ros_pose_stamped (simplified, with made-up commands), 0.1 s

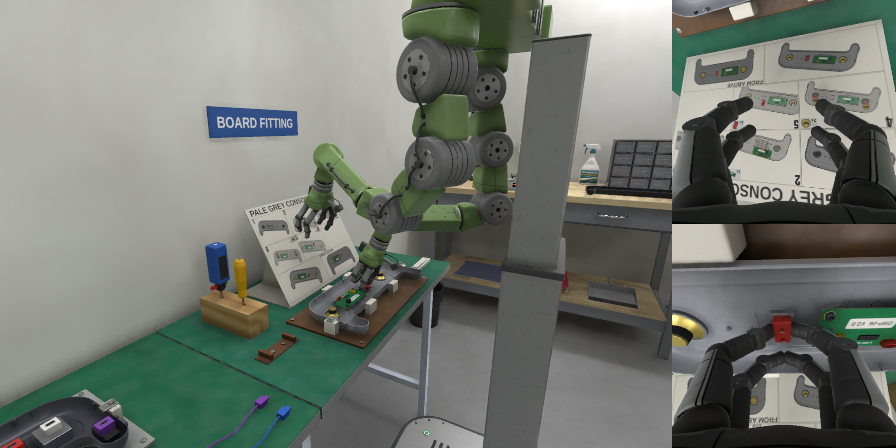R 369 -61 31, 39 0 -92, 0 100 1, 10, tips 18 -14 144, 18 12 144, -18 5 142, -18 -5 142. L 519 -14 211, 36 -18 -91, 23 97 -10, 69, tips 18 42 147, 18 -43 147, -18 -42 147, -18 42 147. Base. Camera -146 925 519, 51 -82 -25, -85 -52 -1
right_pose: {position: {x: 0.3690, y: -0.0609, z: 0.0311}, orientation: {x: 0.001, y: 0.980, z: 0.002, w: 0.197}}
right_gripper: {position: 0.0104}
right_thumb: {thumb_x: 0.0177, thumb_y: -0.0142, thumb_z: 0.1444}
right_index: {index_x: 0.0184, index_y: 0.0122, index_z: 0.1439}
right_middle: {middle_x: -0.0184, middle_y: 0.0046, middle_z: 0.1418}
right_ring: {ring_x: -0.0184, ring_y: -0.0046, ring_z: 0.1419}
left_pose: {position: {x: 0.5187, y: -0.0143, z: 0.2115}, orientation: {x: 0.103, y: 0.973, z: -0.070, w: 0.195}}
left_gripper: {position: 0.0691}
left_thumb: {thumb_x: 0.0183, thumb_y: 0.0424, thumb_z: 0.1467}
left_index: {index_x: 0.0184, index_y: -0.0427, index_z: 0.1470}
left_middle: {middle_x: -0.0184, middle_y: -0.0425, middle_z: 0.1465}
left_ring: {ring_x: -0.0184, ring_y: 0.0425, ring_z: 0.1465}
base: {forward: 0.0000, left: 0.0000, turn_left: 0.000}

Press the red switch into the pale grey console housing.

right_pose: {position: {x: 0.3664, y: -0.0633, z: 0.0189}, orientation: {x: 0.001, y: 0.981, z: 0.001, w: 0.195}}
right_gripper: {position: 0.0000}
right_thumb: {thumb_x: 0.0184, thumb_y: 0.0171, thumb_z: 0.1267}
right_index: {index_x: 0.0184, index_y: -0.0289, index_z: 0.1155}
right_middle: {middle_x: -0.0184, middle_y: -0.0275, middle_z: 0.1183}
right_ring: {ring_x: -0.0184, ring_y: 0.0281, ring_z: 0.1185}
left_pose: {position: {x: 0.5207, y: -0.0143, z: 0.2110}, orientation: {x: 0.103, y: 0.973, z: -0.070, w: 0.193}}
left_gripper: {position: 0.0695}
left_thumb: {thumb_x: 0.0183, thumb_y: 0.0421, thumb_z: 0.1467}
left_index: {index_x: 0.0184, index_y: -0.0423, index_z: 0.1470}
left_ring: {ring_x: -0.0184, ring_y: 0.0424, ring_z: 0.1465}
base: {forward: 0.0001, left: 0.0001, turn_left: 0.000}
